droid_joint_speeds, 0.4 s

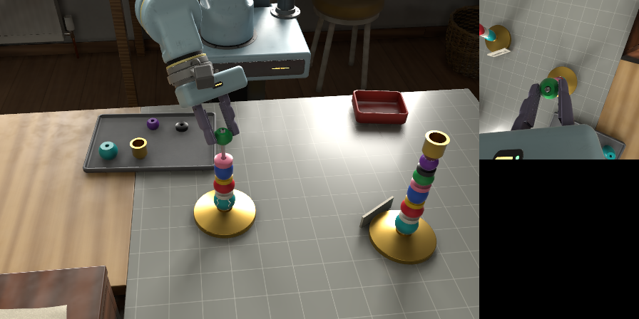R joints -6 40 -31 86 53 56 80, 719 -72 187, 54 29 -79, 46 -89 0, 29. Torso joints 450. Camera 1293 -91 656, -74 8 -67, 10 100 0

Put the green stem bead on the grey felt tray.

[-0.03, -0.06, -0.05, -0.10, -0.16, 0.12, 0.13, 0.99, 0.000]
